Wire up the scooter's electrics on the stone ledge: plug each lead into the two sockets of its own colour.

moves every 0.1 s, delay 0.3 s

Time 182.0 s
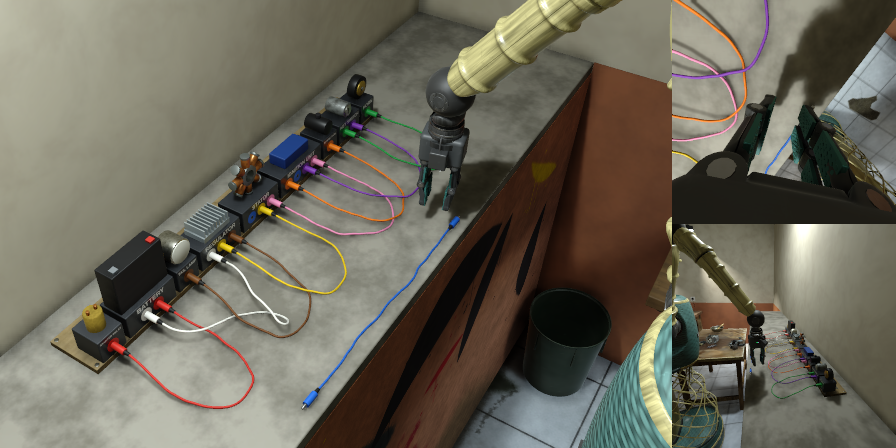C542 R556744536499600501592501461033e617596488

R503506495499501500500
R502502497
hold
hold
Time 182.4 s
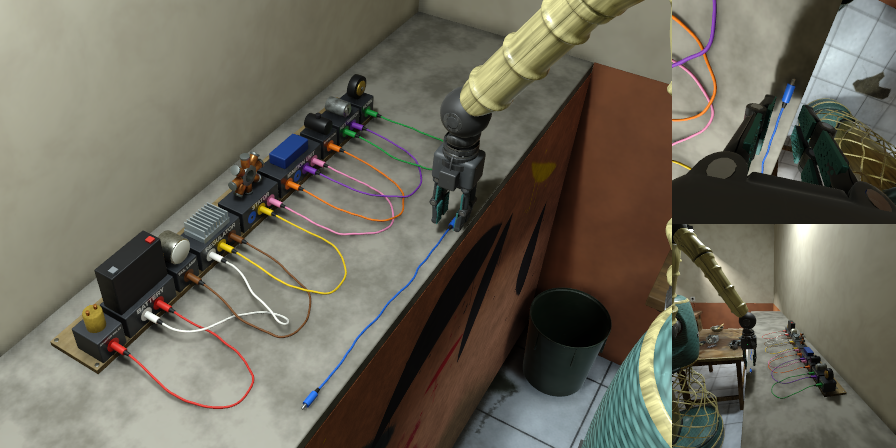C542 R561748528500600500585500448033e614593479

hold
hold
hold
R498507504500503500488
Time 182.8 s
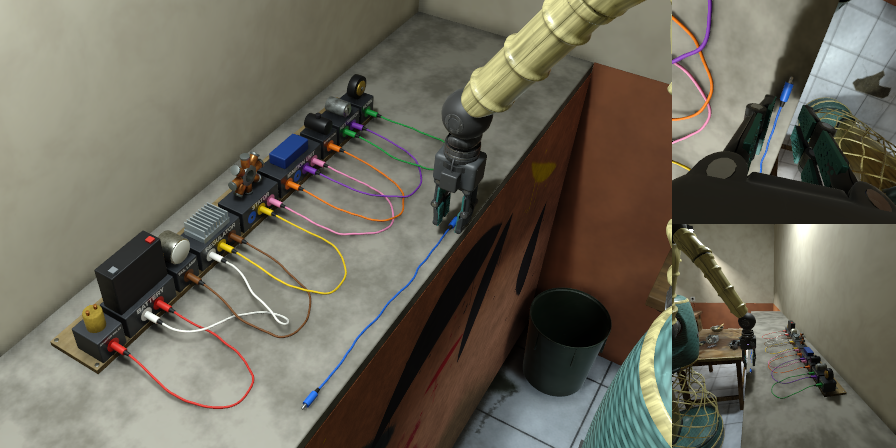C542 R561748527500600500585500448033e614593480

R496514507500505500500
R497517506500504500500
R498515503e490507510
R500511500e493506508
R500508499e495504506
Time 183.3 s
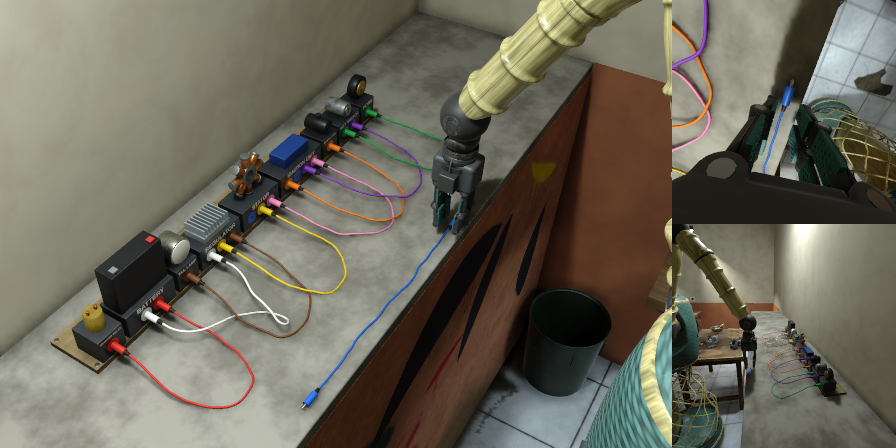C542 R560751529500600500583500445019e611594482

Re497502503
R500503500500500500479
hold
hold
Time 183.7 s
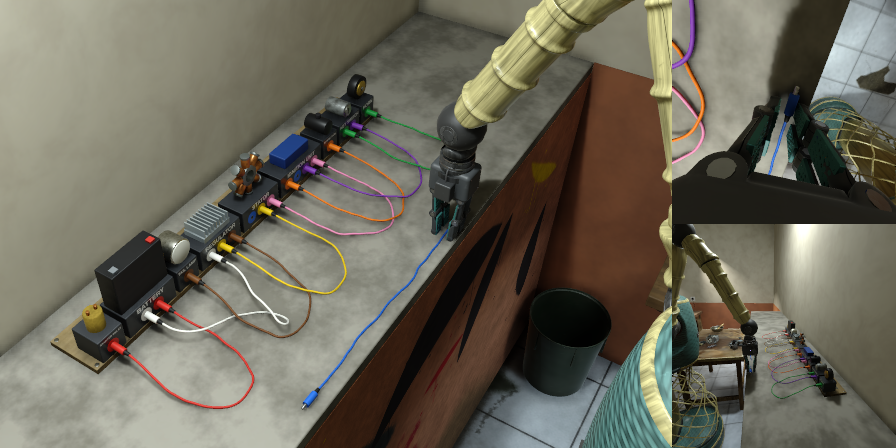C542 R560756530500600500582500443021e607597485

hold
hold
hold
hold
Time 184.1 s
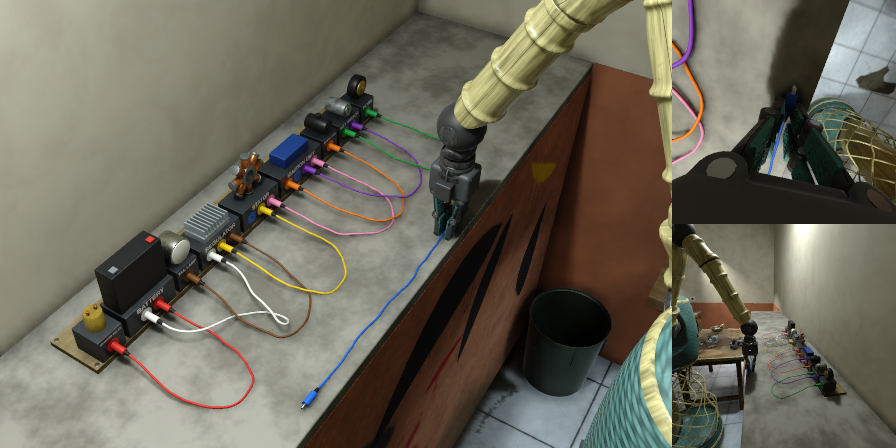C542 R560756530500600500582500443010e607597485

R499491500
R496479501500498500500
R484471505500488500500e517494496
R470471509501476500500e516500509
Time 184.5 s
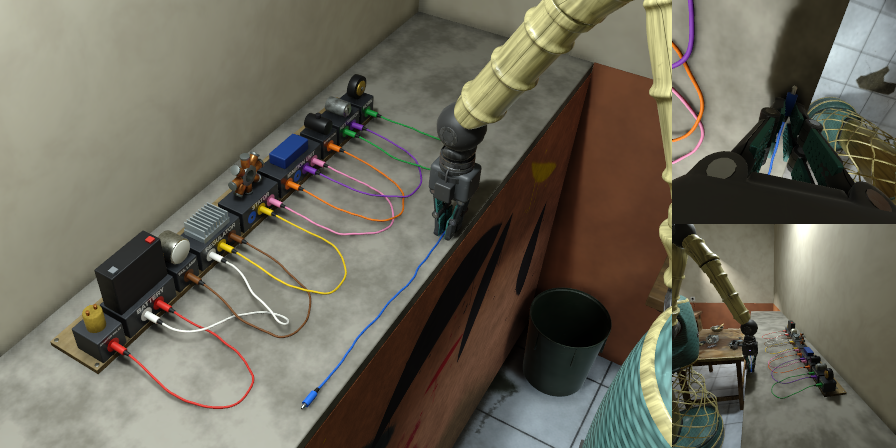C542 R560756530500600500582500443010e607597485

R459479514500467499500e509508521
R454487517500463500500e502515530
R452492518500462500500e498520535
R452494516500462501500e495523537
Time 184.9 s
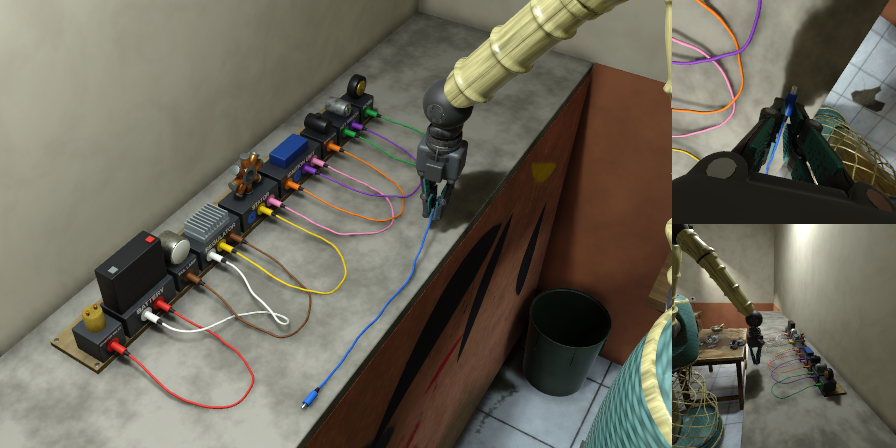C542 R551744533500600501594500466010e613595484

R452497516501461501500e492526538
R452500517501461501500
R452503517500462501500
R453504516500463501500
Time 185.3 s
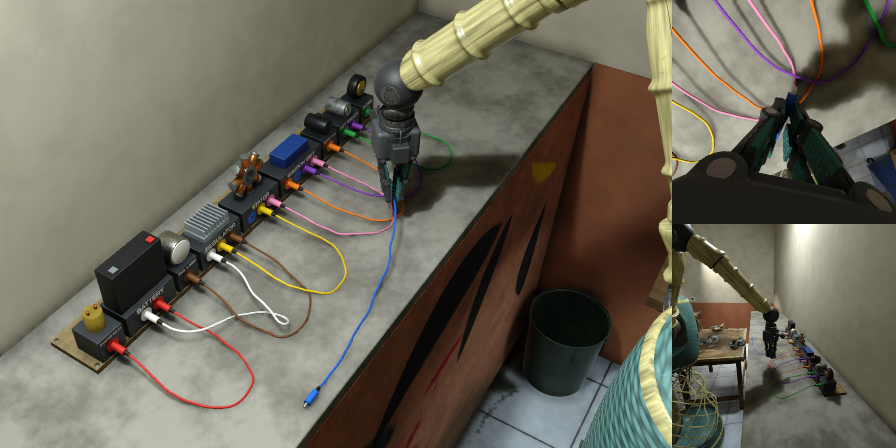C542 R530741541501600500597499523010e612603498

R458508515501467501500
R465512513501474501500e481529523
R475515509500485501500
R486516506500495501500
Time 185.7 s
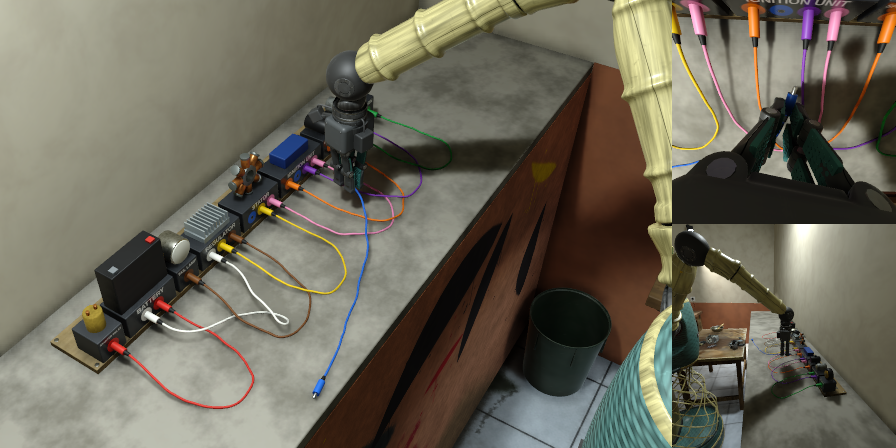C542 R509742549500600500570500572010e605616514

R492511504
R494504502
hold
hold
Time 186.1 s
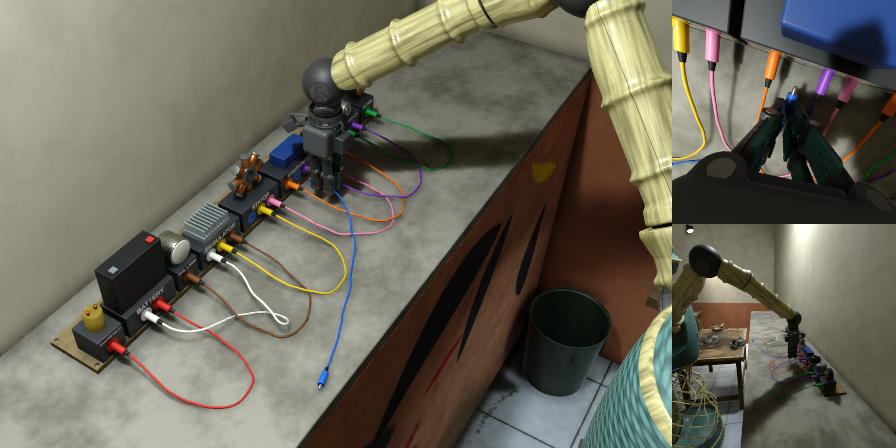C542 R500749553500600500555500584010e598626521

hold
hold
hold
R496500502
R492500505
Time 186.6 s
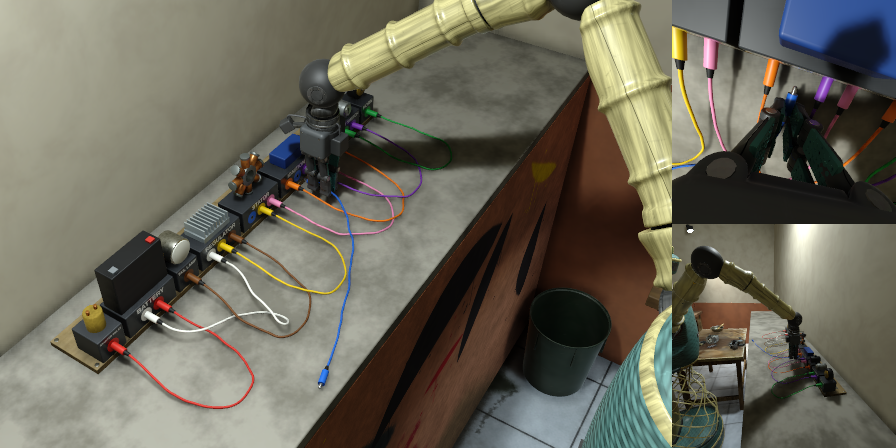C542 R499749553499600501555500584010e596627521

R491500505
R491500505
R492499504
R493499504
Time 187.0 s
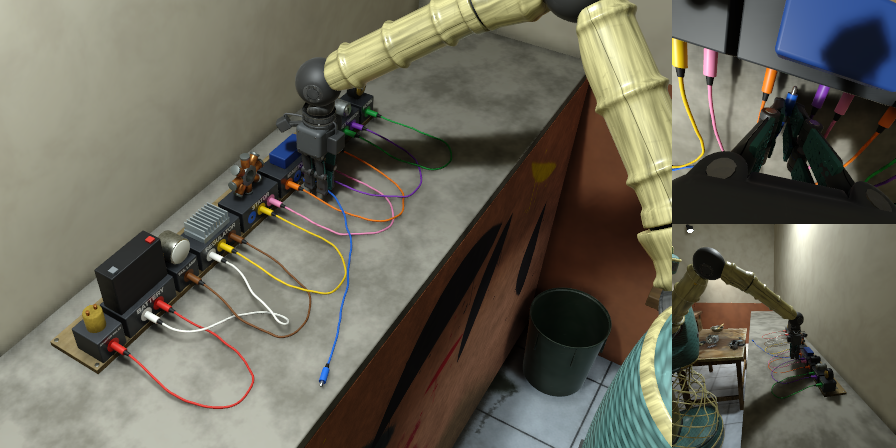C542 R496749555499600501555500584010e594629521

R491499504
R490500505
R488500506
R489500506
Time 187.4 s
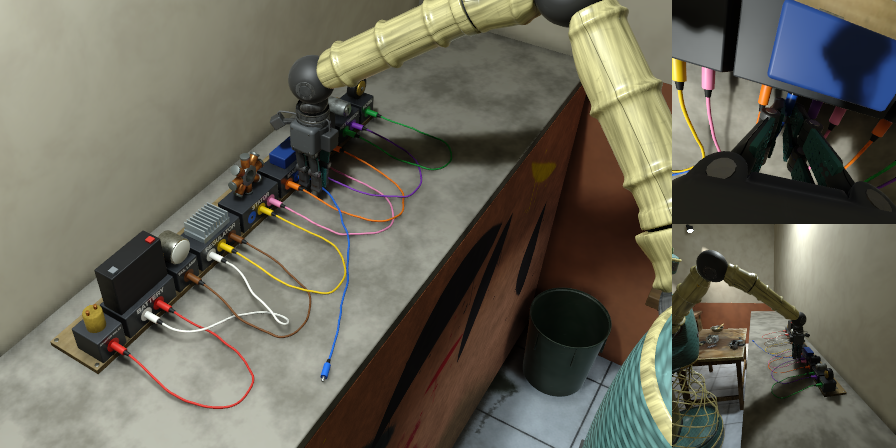C542 R494749557500600500555500583010e592630522

R489500506
hold
R489500506
hold
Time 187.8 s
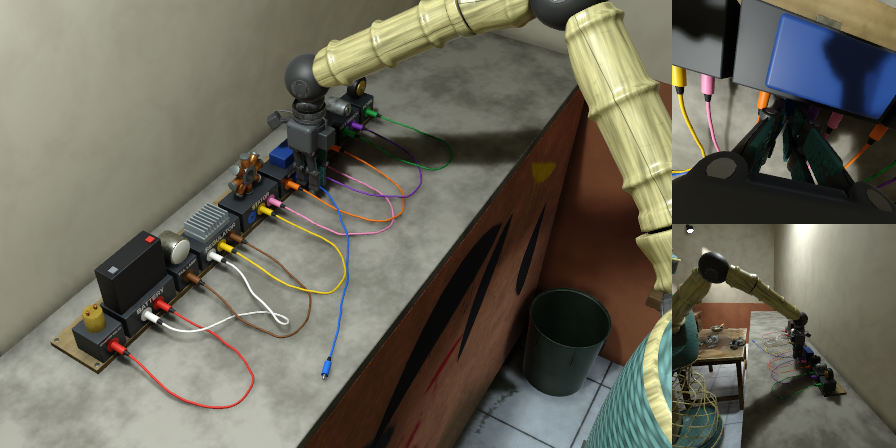C542 R493749557501600500555500584010e590632522

R490500506
R495500503
R500500500501500502511e509496501
R500500499501500502500e507497501
Re504498500
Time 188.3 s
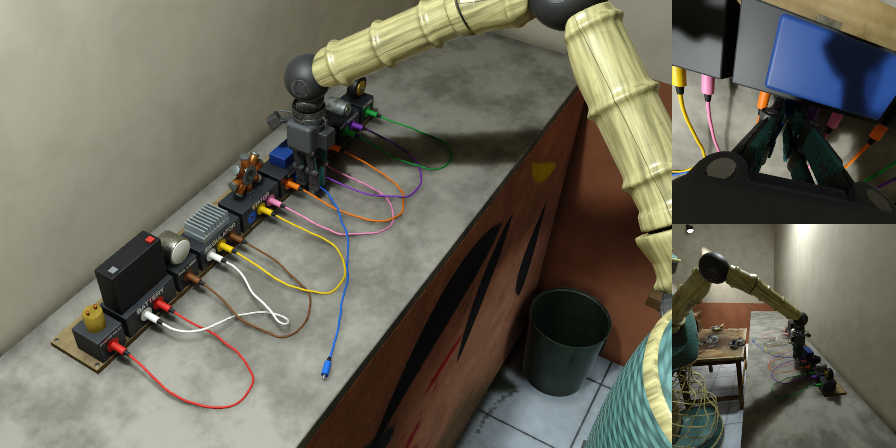C542 R493749557501600499555500584010e590632522

R501499499
R502496499
R504489498
R506482493500499500512
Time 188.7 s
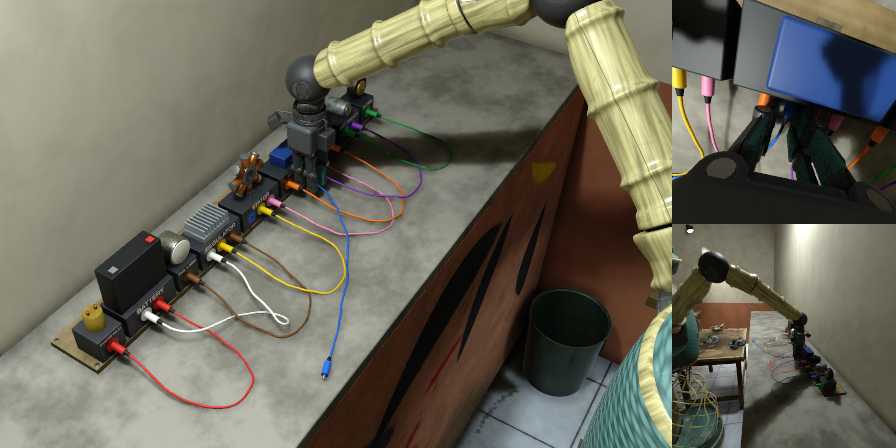C542 R493750557500600500555500584021e591631522

R510480477500492500500
R514483461500484500500e521483494
R512491449500475499500e519487495
R506498443500469499500e511492497
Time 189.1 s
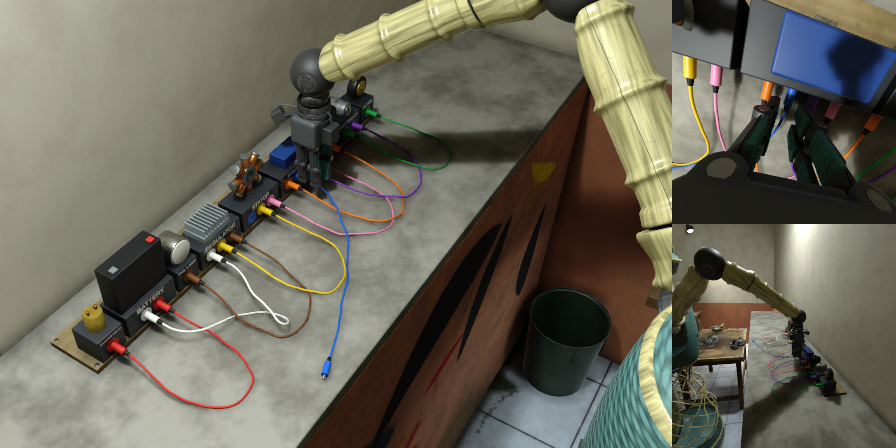C542 R495744555499600500553500585029e594628521

R502503440500466499500e506495498
R501503439500465499500e503497498
R503502439500465499500e501498498
R503501439500465500500e498499498
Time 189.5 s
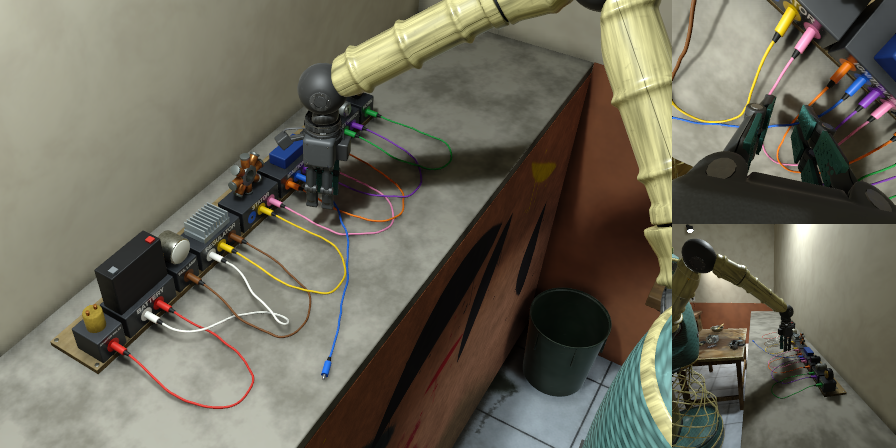C542 R499741533499600501517500599033e602622518

R502502440499466500500e495500498
R502503440499466499500e492502498
R502503439499465499500e489502497
R502502439499465499500e486502496
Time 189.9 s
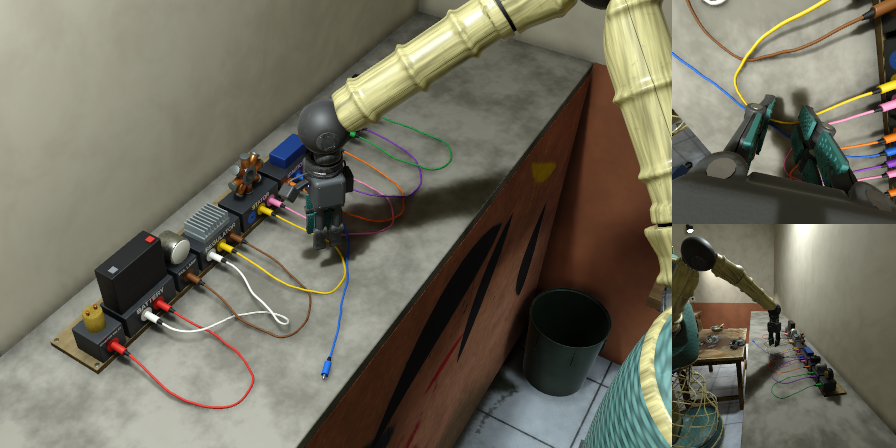C542 R500742507499600501465499594033e602620517

R502502439499466500500e483503495
R502503440500466500500e481503494
R502504444500469500500e479504492
R502505450499473499500
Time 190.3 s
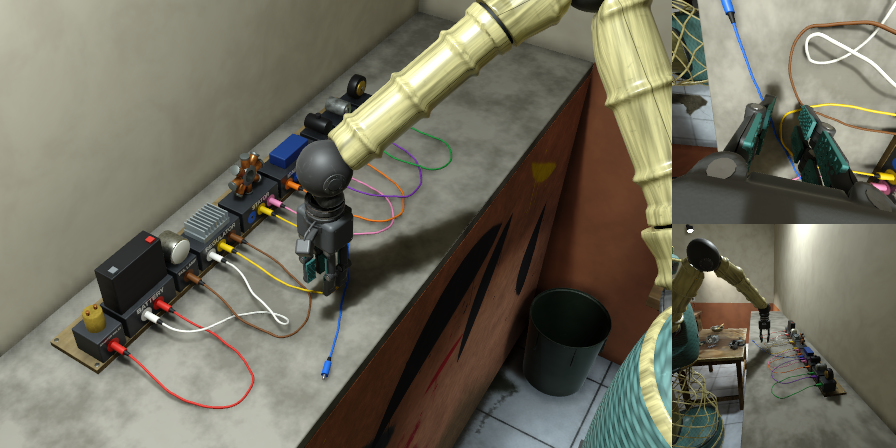C542 R501743480500600501423500563033e597620515

R501508462499482499500
R500509475499491500500
R500508486499497500500
R500505493499499500500
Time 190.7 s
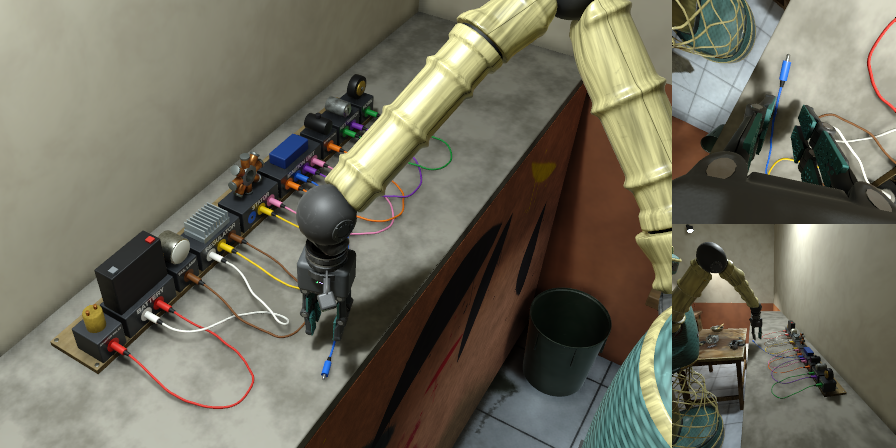C542 R501745457500600501403500524033e588621510

hold
R500501499
hold
hold
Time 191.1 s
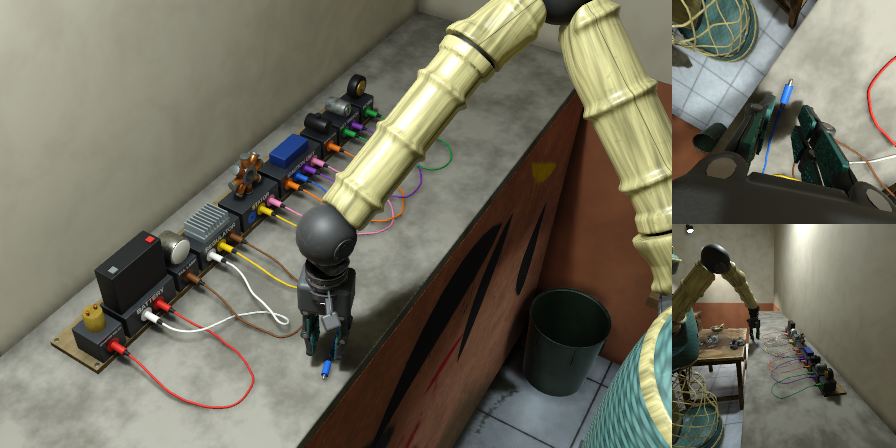C542 R501748452500600500402500519033e583622508

hold
R503507498500503500488
R505514497500505500500
R504516497500504500500
R502514499e493504499
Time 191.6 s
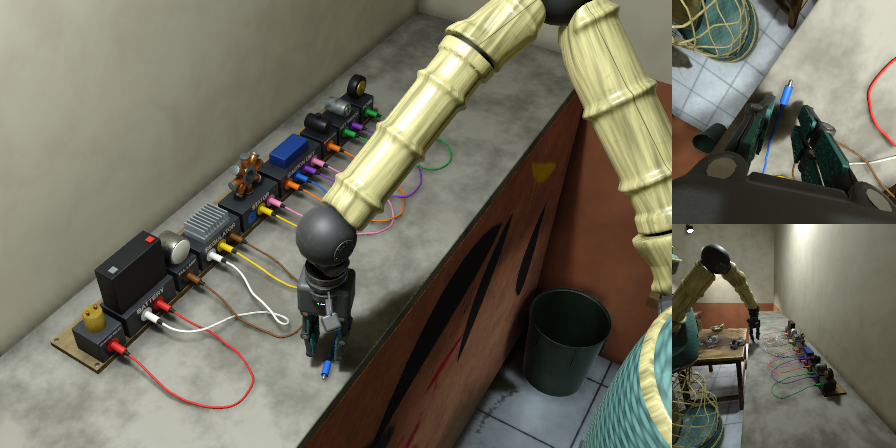C542 R502748452500600500402500520033e583622508

R501512500500501500500e494505501
R500508500
R500504499
R500503499500500500490
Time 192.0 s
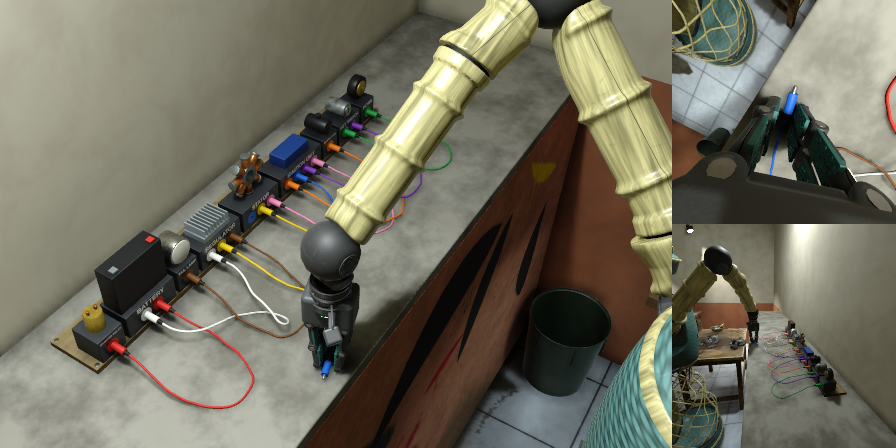C542 R503755451500600500403500525021e580622506

R499503499500500500490
R499503500500500500481
hold
hold
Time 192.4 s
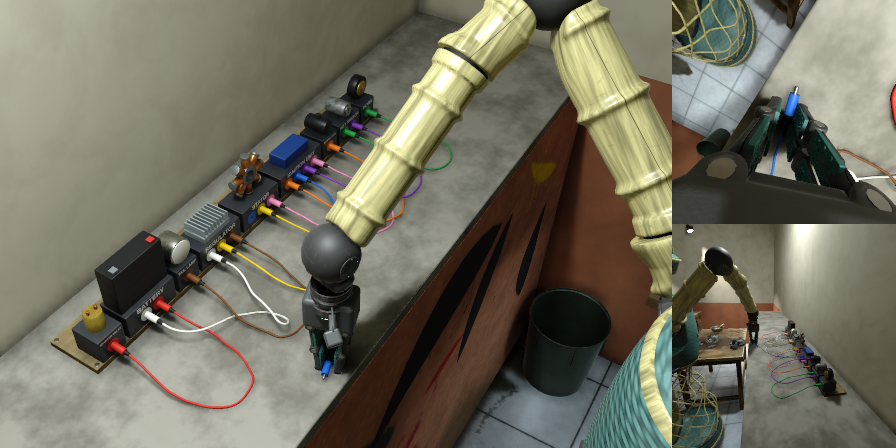C542 R503756451500600500403500525011e579623506

hold
hold
hold
R500491500
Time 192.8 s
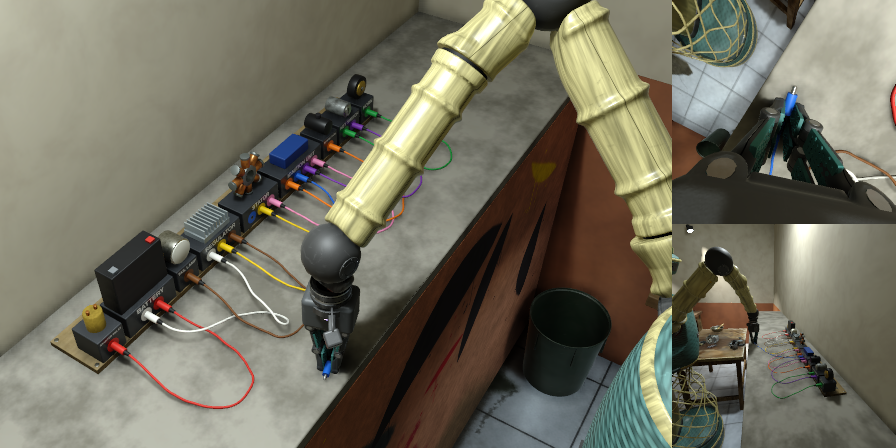C542 R503756451500600500403500525009e579623506

R499479502501503500500
R495472515501513500500
R491472530500525500500e522491505
R487479541499533500500e519493506
R485488547500537501500e513493501
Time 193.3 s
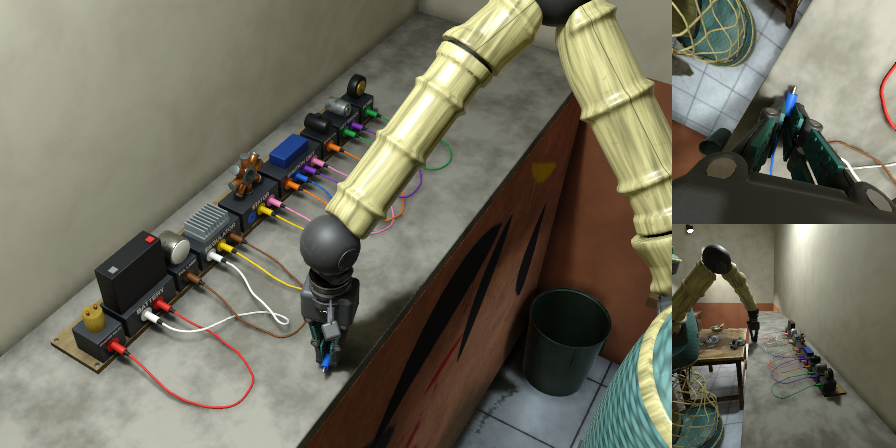C542 R502749454500600501406500533009e584620506

R484492547500538500500e508493497
R485492546501538500500e505493494
R485494547501539500500e501494493
R485498547501538501500e497496493
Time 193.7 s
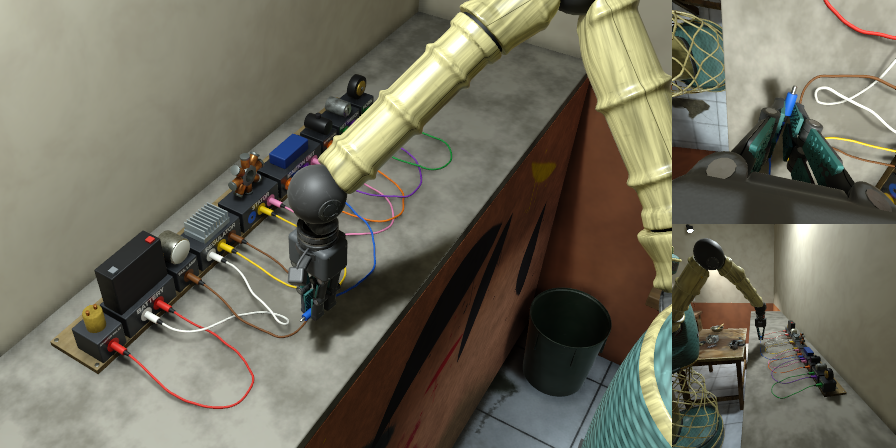C542 R497743471500600499430500572009e590618508

R484501548501539501500
R485502547501538500500
R485502547501538500500
R485504546501538501500e486504495
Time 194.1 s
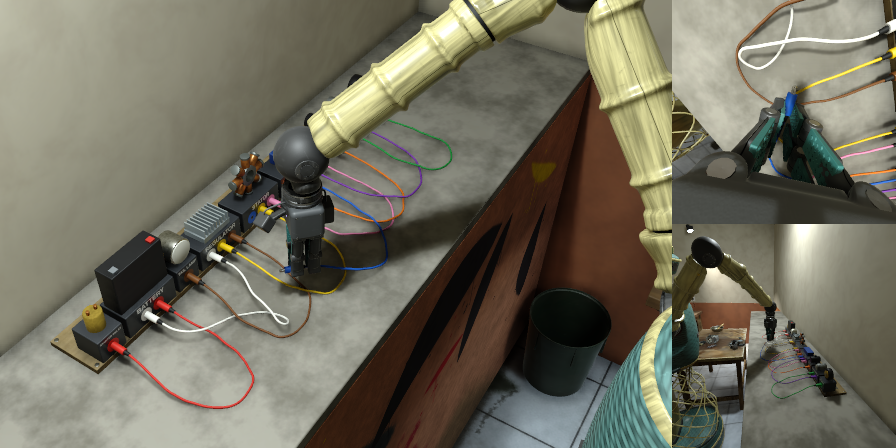C542 R490741494499600500489500599009e590616505

R485507541501533501500e484507498
R486511535500526501500e482509498
R488515522500515500500e482511499
R490516510501505500500e485511502
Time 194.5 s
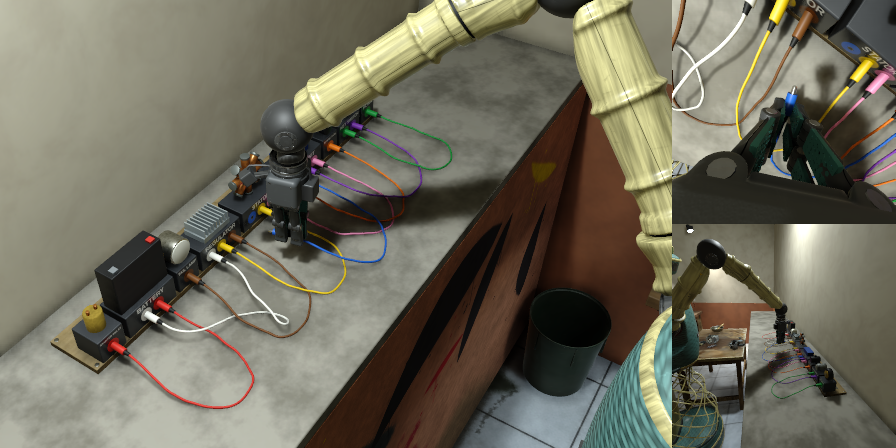C542 R484743514499600500543500590009e584618503

R492511504
R494504502
R497501501
hold
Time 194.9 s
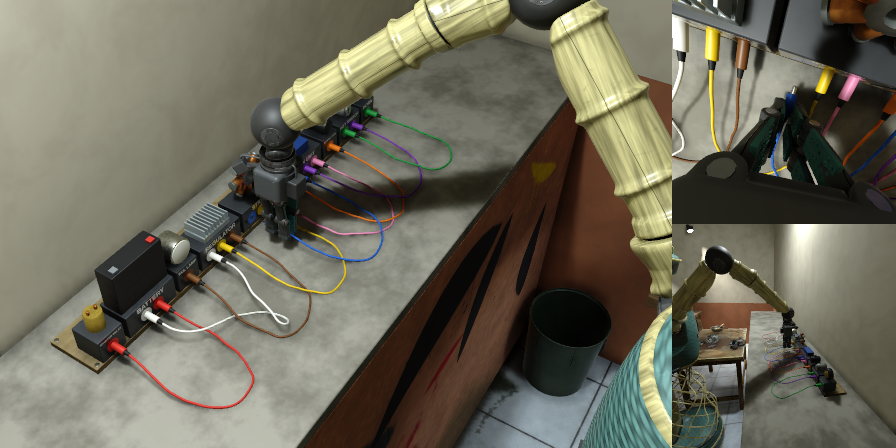C542 R479749521500600501555500583009e578622504

hold
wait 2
R497500502
R493500505
R491500506
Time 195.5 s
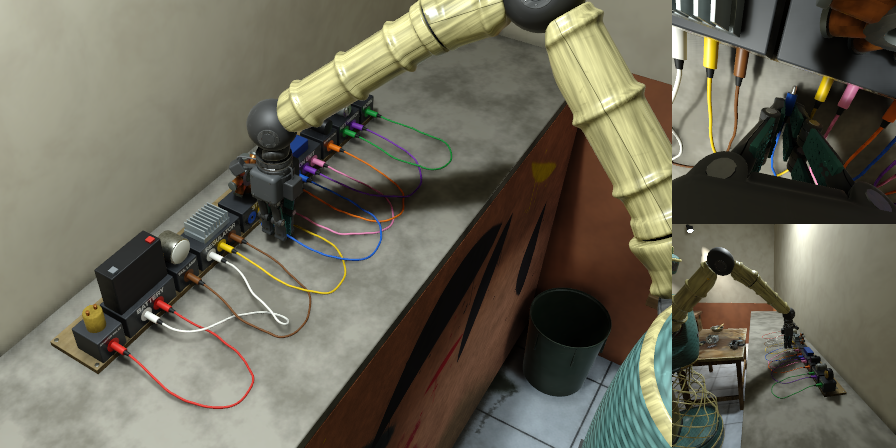C542 R478749522499600501555500584009e576623504

R491500505
R492500504
R493499504
R492499504
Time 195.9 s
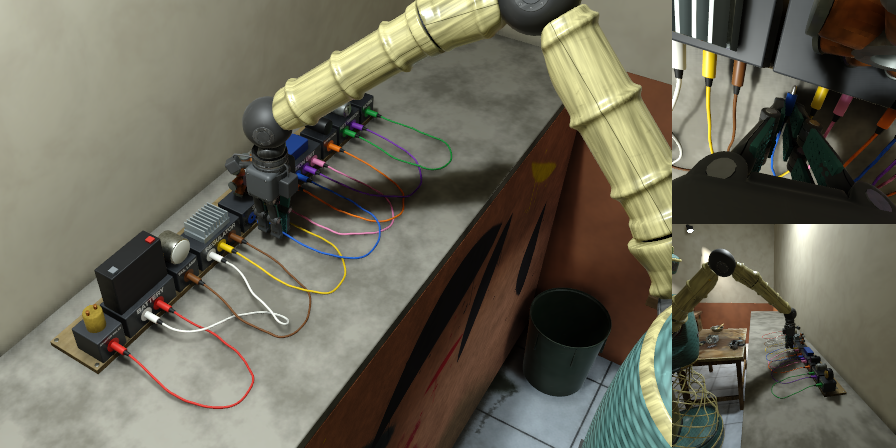C542 R476749523499600501555500584009e575624505

R489499505
R488500506
R486500508
hold
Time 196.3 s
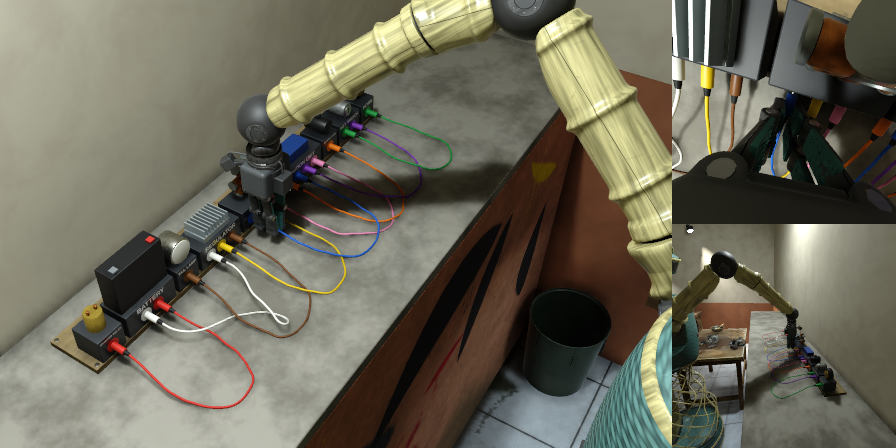C542 R474749525500600500555500584009e573626505

hold
R495500502
R500500500501500503511
R501500499
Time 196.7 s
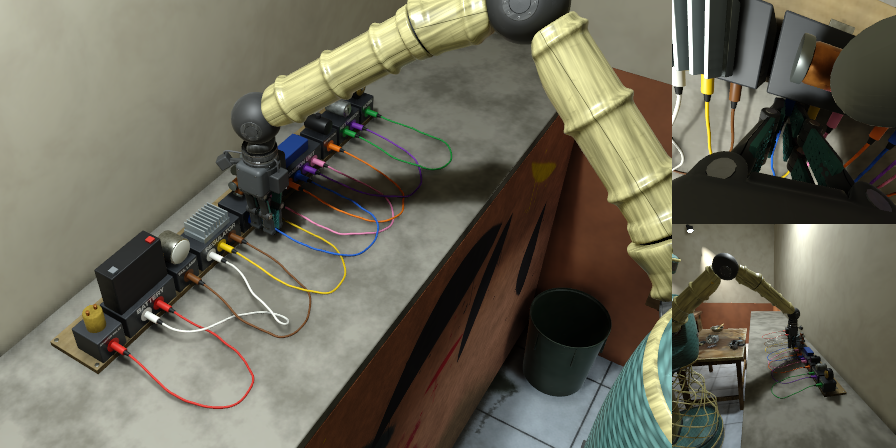C542 R473749526502600500555499583009e571628505

hold
hold
R501497499
R504488498
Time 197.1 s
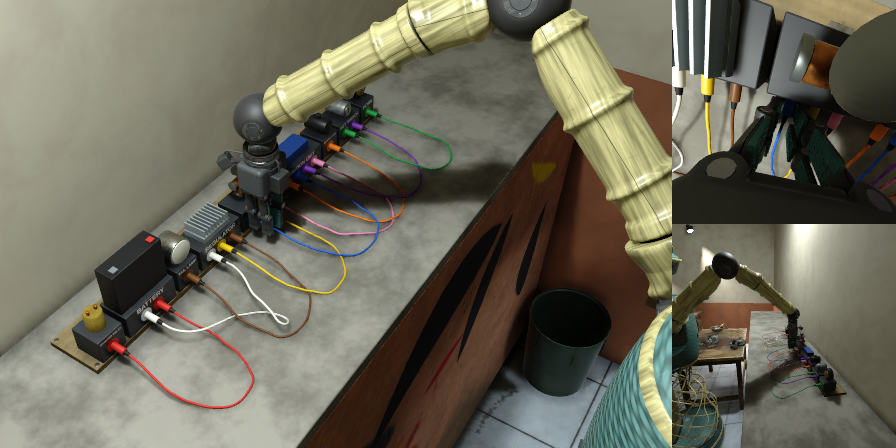C542 R472749526500600500555500583021e572627505

R509478494e515487497
R522468485e527477494
R535464476500500500540e537468490
R542460472500500499540e543465486
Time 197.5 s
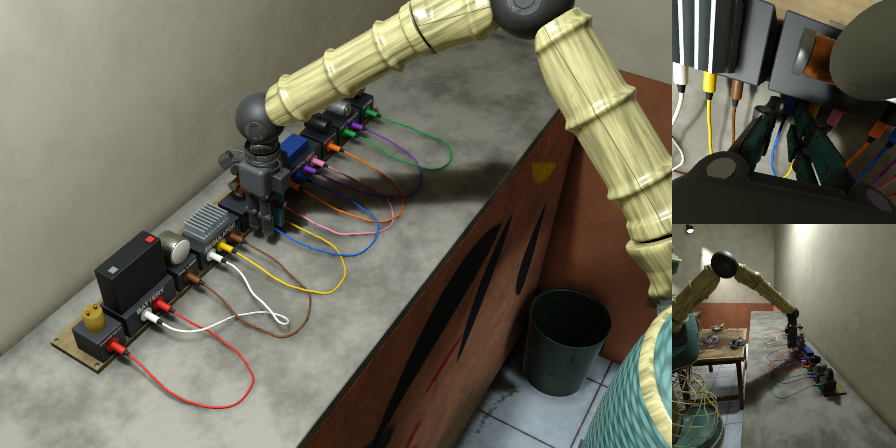C542 R474746525499600500555500584021e576623504

R544460472500500499540e546467485
R543461472500500499540e547470484
R540464474499500499540
R531472479499500498535
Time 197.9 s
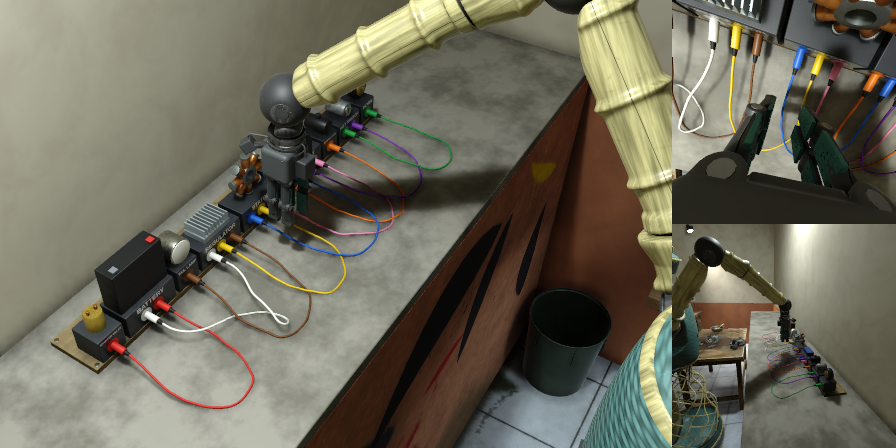C542 R486732517499600501555500584044e589613500

R520481486
R508492494
R502498498
hold
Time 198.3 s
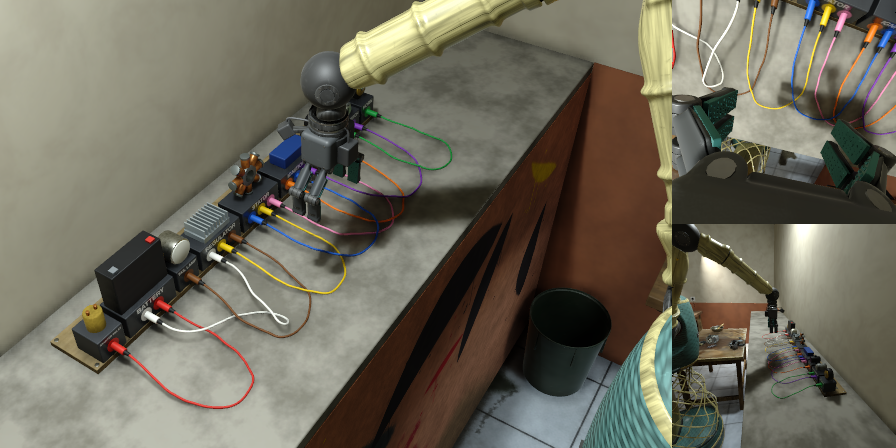C542 R503717506499600500555500584111e608601494

hold
hold
hold
hold
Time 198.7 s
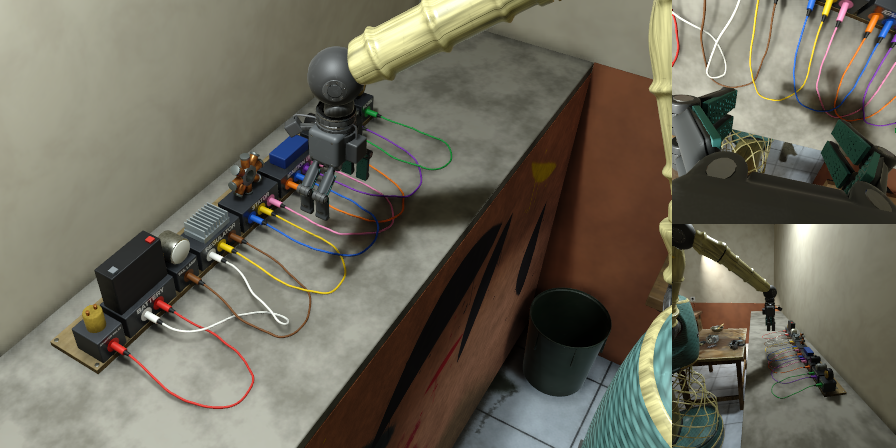C542 R505715504500600500555500584112e610600493

R500500500
hold
hold
hold
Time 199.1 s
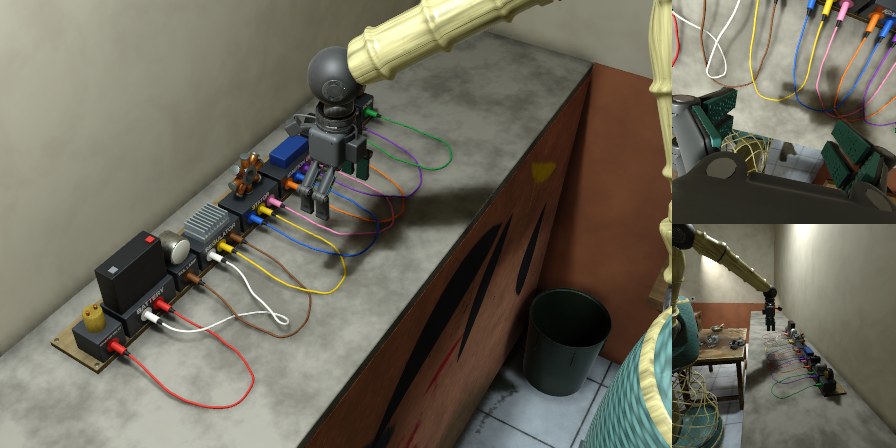C542 R505715504500600500555500584111e610600493

hold
hold
hold
hold
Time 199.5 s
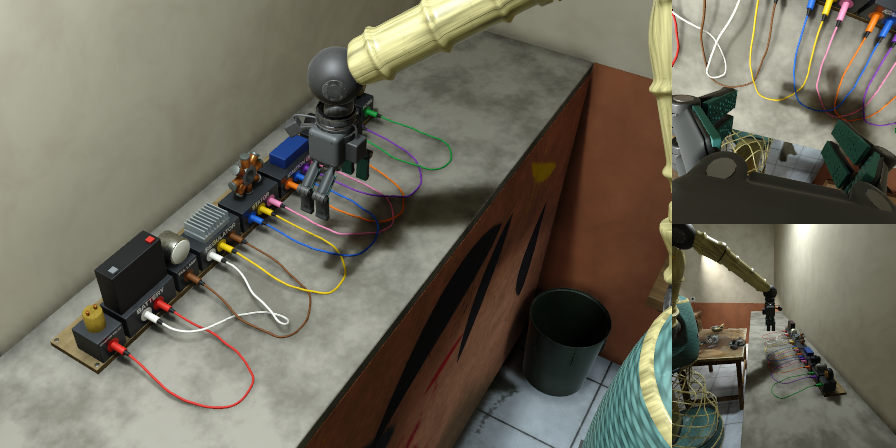C542 R505715504500600500555500584111e610600493

hold
hold
hold
hold
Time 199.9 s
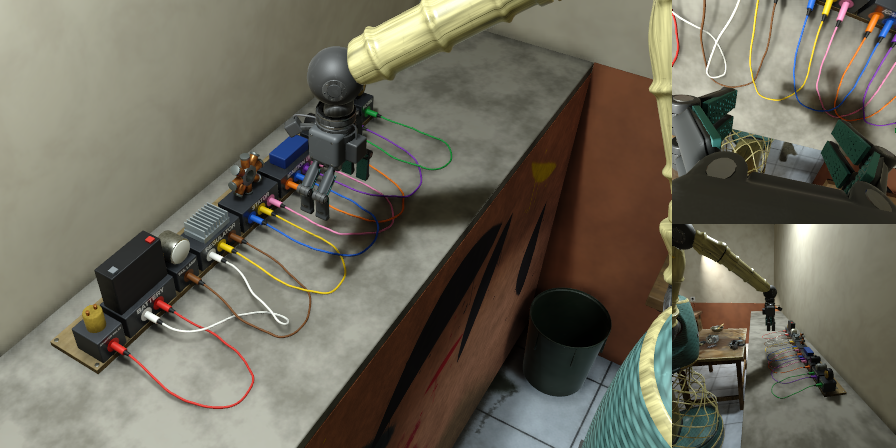C542 R505715504500600500555500584111e610600493

done
